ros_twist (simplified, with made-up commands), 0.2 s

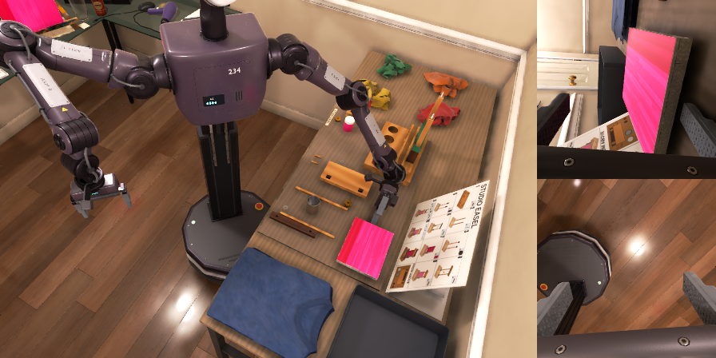R 321 -400 1093, 0 0 -100, 0 -100 0, 110. L 460 469 856, 69 -69 -19, -14 13 -98, 110. Base. Camera 999 -154 2000, -57 21 -80, 30 95 3

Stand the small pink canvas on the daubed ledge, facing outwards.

right_twist: {linear: {x: 0.000, y: 0.000, z: 0.000}, angular: {x: 0.00, y: 0.00, z: 0.00}}
right_gripper: {position: 0.110}
left_twist: {linear: {x: 0.016, y: -0.016, z: 0.000}, angular: {x: 0.04, y: -0.01, z: -0.05}}
left_gripper: {position: 0.110}
cmd_vel: {linear: {x: 0.000, y: 0.000}, angular: {z: 0.00}}
